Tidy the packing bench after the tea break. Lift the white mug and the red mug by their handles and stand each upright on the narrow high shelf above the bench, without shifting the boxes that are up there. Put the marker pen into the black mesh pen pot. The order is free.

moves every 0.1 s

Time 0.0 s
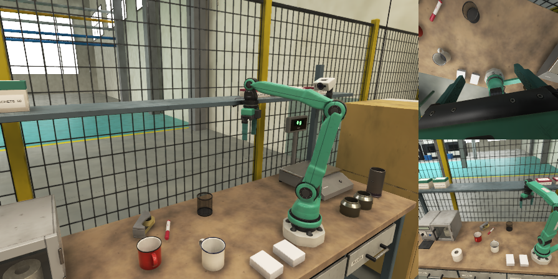C515 R541570520500600500546500589110

hold
R495507495501500501500
R487519488501501503500
R478533480502502505500
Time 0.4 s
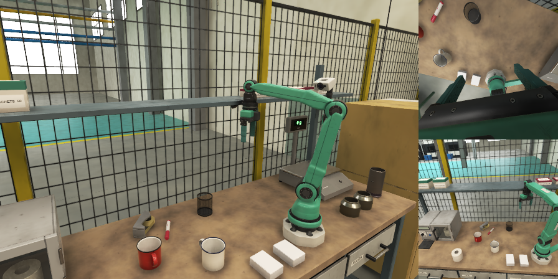C515 R539573518498600501547500588110

R471543474502503506500
R465549472501505507500
R461551471501507506500
R458552474500509506500
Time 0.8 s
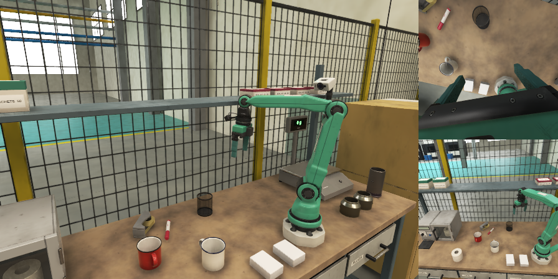C515 R528588510492600502552502586110

R455552477499511505500
R453552481498513504500
R450551485498514502500
R449550489497516501500
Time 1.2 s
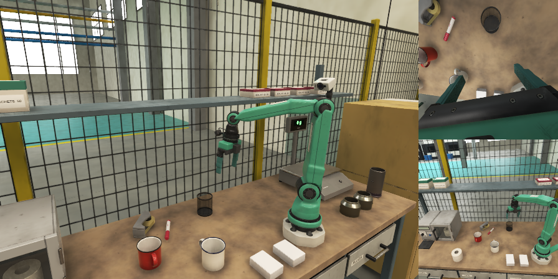C515 R513604504489599502563505578110

R447548492497517500460
R446547495497518499460
R445547497497519498460
R445547499498520498460
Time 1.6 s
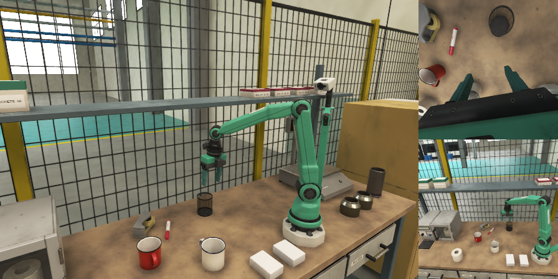C515 R496619502491600501577506563068

R444546500498520498466
R444546501498520498500
R444546501498520498500
R445546502498520497500
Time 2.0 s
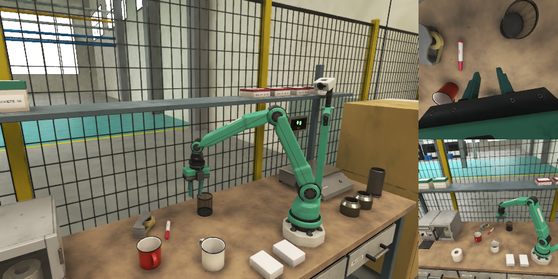C515 R479634502494600501589505545036

R445546502499520497500
R445545502499521497500
R444545502499521497500
R447543502499520498500
